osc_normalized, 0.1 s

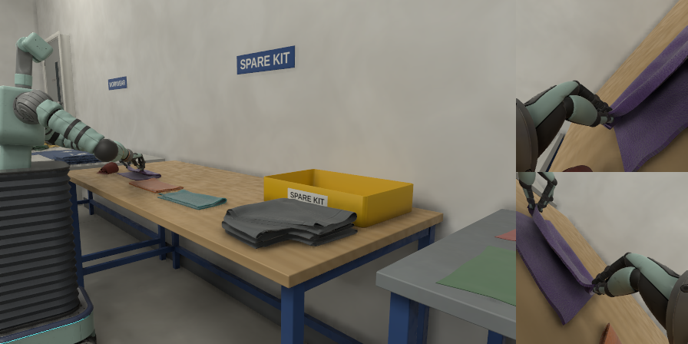R 521 -12 61, 42 22 -88, 78 40 48, 0, tips 11 36 105, 19 44 106, 4 36 104. L 519 228 51, 47 0 -88, -88 0 -47, 0, tips 13 -31 106, 19 -43 106, 4 -43 106. Base. Camera -74 -1925 349, 56 81 -16, 82 -57 0

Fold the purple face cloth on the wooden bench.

[-0.023, -0.003, -0.031, 0.007, -0.019, 0.000, 1.00, 0.000, 0.000, 0.000, 0.000, 0.000, 0.000, 0.000, 0.000, 0.000, -0.022, -0.001, -0.022, 0.007, -0.024, 0.000, 1.00, 0.000, 0.000, 0.000, 0.000, 0.000, 0.000, 0.000, 0.000, 0.000, 0.000, 0.000, 0.000]
